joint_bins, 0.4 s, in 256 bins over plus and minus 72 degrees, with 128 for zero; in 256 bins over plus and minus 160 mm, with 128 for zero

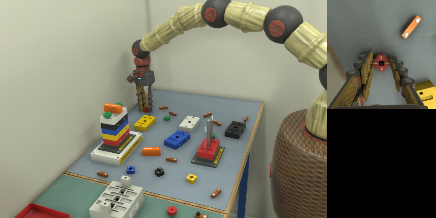R joints 21 57 17 48 0 58 91, 772 -279 25, -1 0 -100, -93 37 0, 32. Torso joints 273. Camera 244 1006 705, 29 -84 -45, -95 -30 -5

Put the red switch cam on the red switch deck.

128 124 128 130 128 129 128 43 128
